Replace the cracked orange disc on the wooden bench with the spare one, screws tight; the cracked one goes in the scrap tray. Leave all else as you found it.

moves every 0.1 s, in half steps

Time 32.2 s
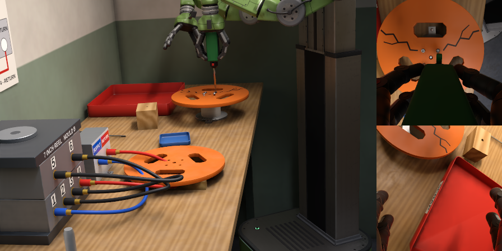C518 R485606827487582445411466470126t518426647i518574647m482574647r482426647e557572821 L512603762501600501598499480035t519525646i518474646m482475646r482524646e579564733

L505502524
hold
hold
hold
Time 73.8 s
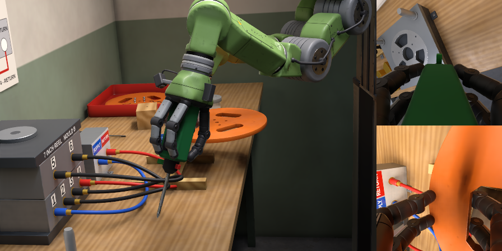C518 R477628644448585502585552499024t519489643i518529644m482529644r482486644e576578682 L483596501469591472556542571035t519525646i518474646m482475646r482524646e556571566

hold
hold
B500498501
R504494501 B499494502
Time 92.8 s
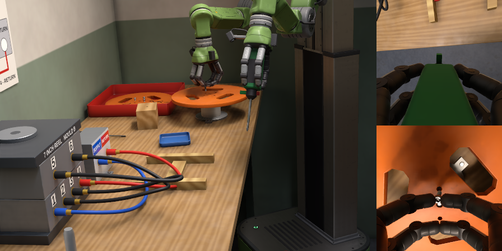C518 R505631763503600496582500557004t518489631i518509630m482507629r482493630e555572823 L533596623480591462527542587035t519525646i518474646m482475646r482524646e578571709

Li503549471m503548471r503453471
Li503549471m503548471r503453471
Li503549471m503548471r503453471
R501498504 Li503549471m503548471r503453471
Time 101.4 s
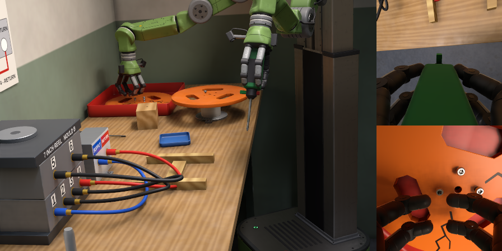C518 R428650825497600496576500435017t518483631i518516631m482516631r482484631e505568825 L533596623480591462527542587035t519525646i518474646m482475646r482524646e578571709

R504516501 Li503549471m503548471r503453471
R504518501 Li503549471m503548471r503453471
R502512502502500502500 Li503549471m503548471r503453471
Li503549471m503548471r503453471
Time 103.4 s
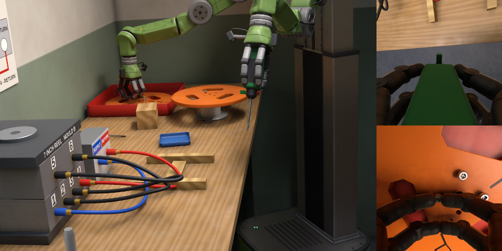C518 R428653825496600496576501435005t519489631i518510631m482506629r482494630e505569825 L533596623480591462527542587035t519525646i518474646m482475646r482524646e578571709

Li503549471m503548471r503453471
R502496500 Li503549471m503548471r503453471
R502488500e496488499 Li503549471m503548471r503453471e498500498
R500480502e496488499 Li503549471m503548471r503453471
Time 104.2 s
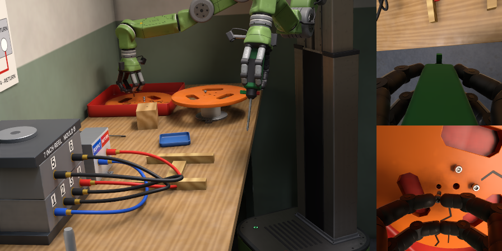C518 R428645824496600496577501436004t519489631i518509631m482506629r482494630e506567825 L533596623481591462527542587035t519525646i518474646m482475646r482524646e578571709

R525432467500480498500 Li503549471m503548471r503453471
R535428448500472498500 Li503549471m503548471r503453471
R544434438500466498500 Li503549471m503548471r503453471
R549446433500464498500 Li503549471m503548471r503453471
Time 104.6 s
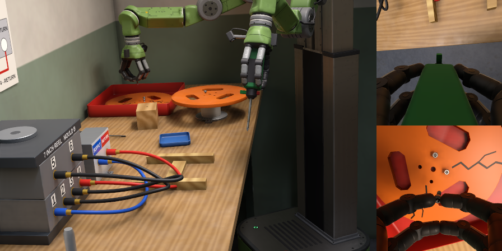C518 R435631813497600496589501454004t519489631i518509631m482506629r482494630e513566821 L533596623481591462527542587035t519525646i518474646m482475646r482524646e578571709

R554460430500462498500 Li503549471m503548471r503453471
R558476428500462498500 Li503549471m503548471r503453471
R562490427500464498500 Li503549471m503548471r503453471
R570498429498464498500 Li503549471m503548471r503453471
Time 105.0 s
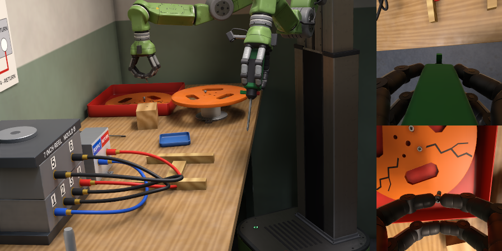C518 R448626797498600497598501479004t519489631i518509631m482506629r482494630e523566817 L533596623481591462527542587035t519525646i518474646m482475646r482524646e578571709

R576500430498464498500 Li503549471m503548471r503453471
R579500433498466498500 Li503549471m503548471r503453471
R583500438498468498500 Li503549471m503548471r503453471
R586500442498468500500 Li503549471m503548471r503453471
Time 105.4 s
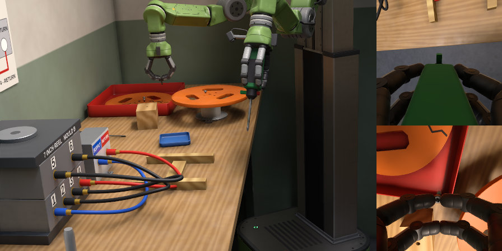C518 R465626782500600496600500504004t519489631i518509631m482506629r482494630e534567815 L533596623481591462527542587035t519525646i518474646m482475646r482524646e578571709

R589500445498470500500t500505497 Li503549471m503548471r503453471
R592500450498470498500 Li503549471m503548471r503453471
R593502454498470498500 Li503549471m503548471r503453471
R595502459498470498500 Li503549471m503548471r503453471
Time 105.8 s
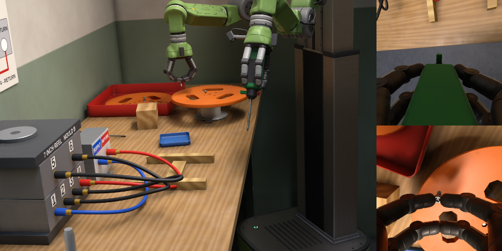C518 R484627771501600496596500526004t519489631i518509631m482506629r482494630e546568817 L533596623481591462527542587035t519525646i518474646m482475646r482524646e578571709

R596502463498470498500 Li503549471m503548471r503453471
R597502467498470498500 Li503549471m503548471r503453471
R600502472498470500500 Li503549471m503548471r503453471
R595500477498472500500 Li503549471m503548471r503453471
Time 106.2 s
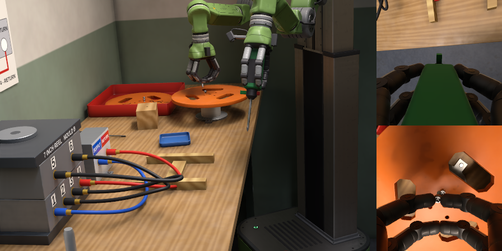C518 R505627764502600496588500547004t519489631i518509631m482506629r482494630e555569823 L533596623481591462527542587035t519525646i518474646m482475646r482524646e578571709

R581502482498476498500 Li503549471m503548471r503453471
R556510487498482498500 Li503549471m503548471r503453471
R527522496498490498500 Li503549471m503548471r503453471
R510524500 Li503549471m503548471r503453471
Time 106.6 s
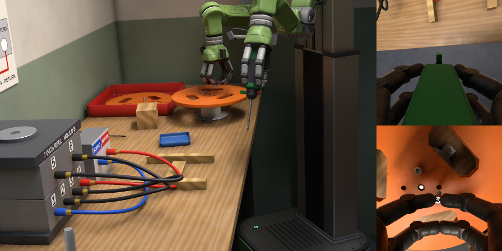C518 R515630761503600496582500557004t519489631i518509631m482506629r482494630e558569827 L533596623480591462527542587035t519525646i518474646m482475646r482524646e578571709

R502512502 Li503549471m503548471r503453471
Li503549471m503548471r503453471
Li503549471m504548471r503453471
Li503549471m504548471r503453471
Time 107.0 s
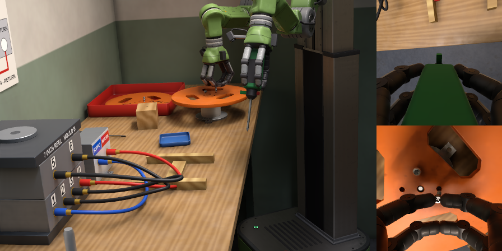C518 R515631761503600496582500557004t519489631i518509631m482506629r482494630e558570827 L533596623480591462527542587035t519525646i518474646m482475646r482524646e578571709

Li504549471m504548471r503453471
Li504549471m504548471r503453471
Li504549471m504548471r503453471
R499500504 Li504549471m504548471r503453471
Li504549471m504548471r504453471
Li504549471m504548471r504453471
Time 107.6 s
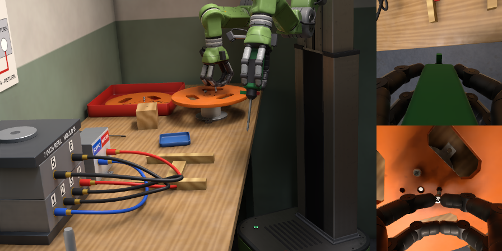C518 R515631762503600496583500557004t519489631i518509631m482506629r482494630e558570827 L533596623480591462527542587035t519525646i518474646m482475646r482524646e578571709

Li504549471m504548471r504453471
Li504549471m504548471r504453471
R501500504499500504500 Li504549471m504548471r504453471
R501500504497500505500 Li504549471m504548471r504453471
R501502504497500505500 Li504549471m504548471r504453471
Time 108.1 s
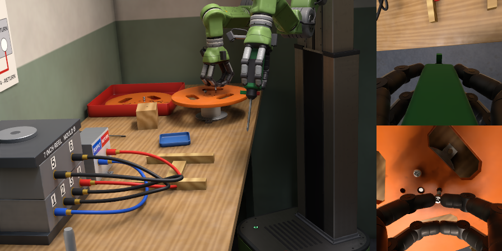C518 R515631762501600495582502556004t519489631i518509631m482506629r482494630e558570828 L533596623480591462527542587035t519525646i518474646m482475646r482524646e578571709

R501502506497500504500 Li504549471m504548471r504453471
Li504549471m504548471r504453471
Li504549471m504548471r504453471
Li504549471m504548471r504453471
Li504549471m504548471r504453471
Li504549471m504548471r504453471
Li504549471m504548471r504453471
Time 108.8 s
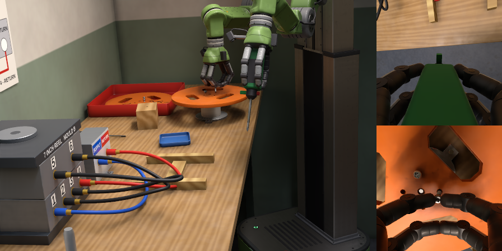C518 R515632762500600494582504556004t519489631i518509631m482506629r482494630e559571829 L533596623480591462527542587035t519525646i518474646m482475646r482524646e578571709

R502500502 Li504549471m504548471r504453471
R502506502 Li504549471m504548471r504453471
R502510502 Li504549471m504548471r504453471
Li504549471m504548471r504453471
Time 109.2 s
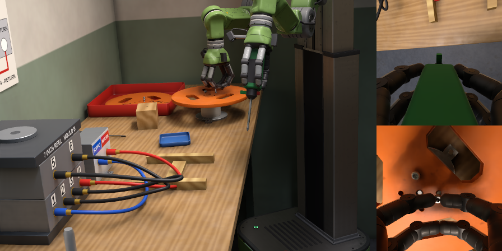C518 R515633762500600494582503556004t519489631i518509631m482506629r482494630e559571829 L533596623480591462527542587035t519525646i518474646m482475646r482524646e578571709

R500502502498500502500 Li504549471m504548471r504453471
R502500502 Li504549471m504548471r504453471
Li504549471m504548471r504453471
Li504549471m504548471r504453471
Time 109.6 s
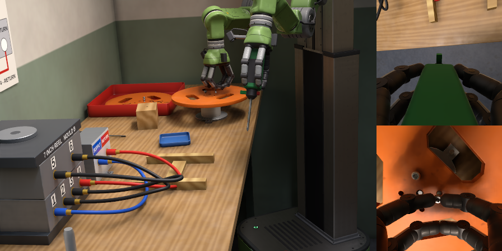C518 R515633762499600493582505556004t519489631i518509631m482506629r482494630e559571830 L533596623480591462527542587035t519525646i518474646m482475646r482524646e578571709

R502506502 Li504549471m504548471r504453471
R502514502t500504497i500495498m500497498r500503498 Li504549471m504548471r504453471
Rt500501499i500498499m500499499r500501499 Li504549471m504548471r504453471
Rt500499500i500501500m500501500r500499500 Li504549471m504548471r504453471
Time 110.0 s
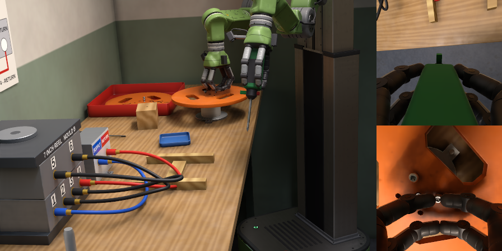C518 R515635762499600493582504556004t519489631i518509631m482507630r482494630e559572829 L533596623480591462527542587035t519525646i518474646m482475646r482524646e578571709

Rt500498500i500501500m500501500r500499500 Li504549471m504548471r504453471
Rt500497500i500502500m500502500r500498500 Li504549471m504548471r504453471
R502500502t500496500i500505500m500505500r500494500 Li504549471m504548471r504453471
Rt500496500i500506500m500508501r500492501 Li504549471m504548471r504453471
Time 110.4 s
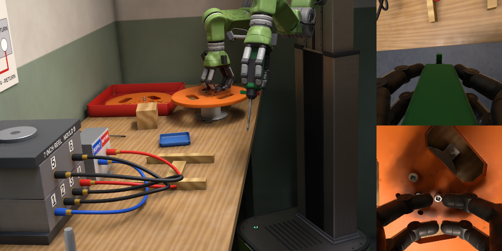C518 R515635762499600493582504556011t519485631i518512631m482510630r482490630e559572830 L533596623480591462527542587035t519525646i518474646m482475646r482524646e578571709

Li504549471m504548471r504453471
Rt500499500 Li504549471m504548471r504453471
Rr500498500 Li504549471m504548471r504453471
Li504549471m504548471r504453471
Rr500499500 Li504549471m504548471r504453471
Li504549471m504548471r504453471
Li504549471m504548471r504453471
Li504549471m504548471r504453471
R500496502 Li504549471m504548471r504453471
